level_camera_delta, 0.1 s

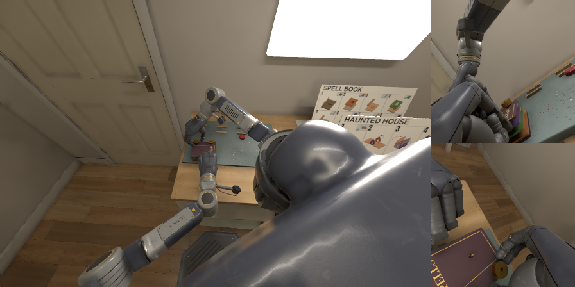R -92 556 451, 1 100 0, -88 1 -48, 35, tips 15 22 124, 24 72 125, 6 72 125, -10 40 66, -22 39 60. L -16 575 366, -2 73 68, 2 68 -73, 0, tips 21 -44 80, 18 -47 124, 6 -43 74, -10 -40 66, -22 -39 60. Base. Head -41 52. Camera 627, 0 79 62, 100 0 0

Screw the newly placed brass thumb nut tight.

R499500500500450501499t500500500i500500500m500500500r500501500l500500500 L500500500500500500501t500500500i500499500m500500500r500500500l500500501 B500500500 E500500
